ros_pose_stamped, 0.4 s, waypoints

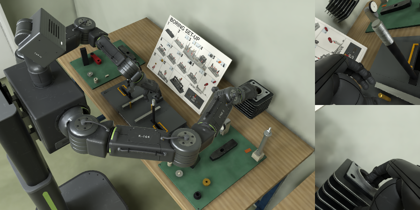R 740 -325 184, 44 0 -90, 90 1 44, 34, tips 12 15 104, 19 62 105, 6 61 106, -8 36 47, -18 35 43. L 461 -35 94, -4 -1 -100, -82 57 3, 21, tips 12 -22 105, 20 -56 105, 5 -56 106, -8 -34 55, -18 -33 50. Base. Camera -94 -800 1162, 40 52 -76, 79 -61 0
right_pose: {position: {x: 0.7404, y: -0.3249, z: 0.1841}, orientation: {x: 0.687, y: 0.691, z: 0.159, w: 0.160}}
right_gripper: {position: 0.0339}
right_thumb: {thumb_x: 0.0123, thumb_y: 0.0149, thumb_z: 0.1042}
right_index: {index_x: 0.0193, index_y: 0.0616, index_z: 0.1055}
right_middle: {middle_x: 0.0056, middle_y: 0.0612, middle_z: 0.1060}
right_ring: {ring_x: -0.0082, ring_y: 0.0360, ring_z: 0.0473}
right_little: {little_x: -0.0181, little_y: 0.0349, little_z: 0.0426}
left_pose: {position: {x: 0.4615, y: -0.0349, z: 0.0935}, orientation: {x: 0.465, y: -0.885, z: -0.005, w: 0.017}}
left_gripper: {position: 0.0209}
left_thumb: {thumb_x: 0.0122, thumb_y: -0.0224, thumb_z: 0.1050}
left_index: {index_x: 0.0202, index_y: -0.0560, index_z: 0.1054}
left_middle: {middle_x: 0.0050, middle_y: -0.0558, middle_z: 0.1055}
left_ring: {ring_x: -0.0081, ring_y: -0.0336, ring_z: 0.0553}
left_little: {little_x: -0.0182, little_y: -0.0332, little_z: 0.0501}
base: {forward: 0.0000, left: 0.0000, turn_left: 0.000}

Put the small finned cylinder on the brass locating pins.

right_pose: {position: {x: 0.7387, y: -0.3241, z: 0.3154}, orientation: {x: 0.685, y: 0.690, z: 0.166, w: 0.167}}
right_gripper: {position: 0.0181}
right_thumb: {thumb_x: 0.0173, thumb_y: 0.0513, thumb_z: 0.0903}
right_index: {index_x: 0.0186, index_y: 0.0466, index_z: 0.1015}
right_middle: {middle_x: 0.0044, middle_y: 0.0444, middle_z: 0.0981}
right_ring: {ring_x: -0.0084, ring_y: 0.0354, ring_z: 0.0471}
right_little: {little_x: -0.0179, little_y: 0.0349, little_z: 0.0425}
left_pose: {position: {x: 0.4602, y: -0.0340, z: 0.0939}, orientation: {x: 0.465, y: -0.885, z: -0.005, w: 0.017}}
left_gripper: {position: 0.0212}
left_thumb: {thumb_x: 0.0123, thumb_y: -0.0219, thumb_z: 0.1050}
left_index: {index_x: 0.0201, index_y: -0.0561, index_z: 0.1054}
left_middle: {middle_x: 0.0049, middle_y: -0.0559, middle_z: 0.1055}
left_ring: {ring_x: -0.0081, ring_y: -0.0336, ring_z: 0.0554}
left_little: {little_x: -0.0180, little_y: -0.0332, little_z: 0.0501}
